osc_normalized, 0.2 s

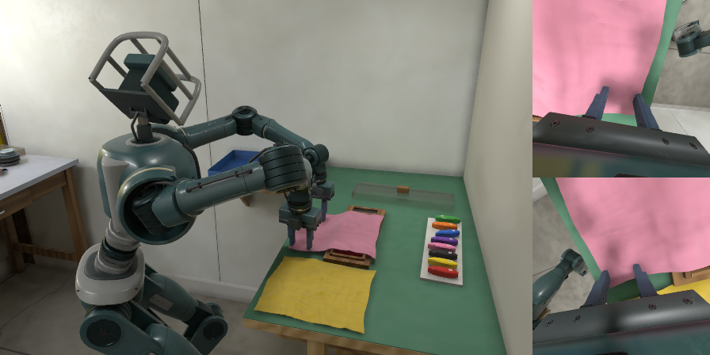R 427 -88 20, 7 14 -99, 76 -64 -4, 42. L 525 70 18, 0 0 -100, -79 61 0, 44. Base. Camera 96 -1163 658, 20 91 -36, 97 -22 -3

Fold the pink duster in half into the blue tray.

[0.005, -0.005, -0.019, 0.000, 0.000, 0.000, 0.24, 0.001, 0.000, -0.016, 0.000, 0.000, 0.000, 0.21, 0.000, 0.000, 0.000]
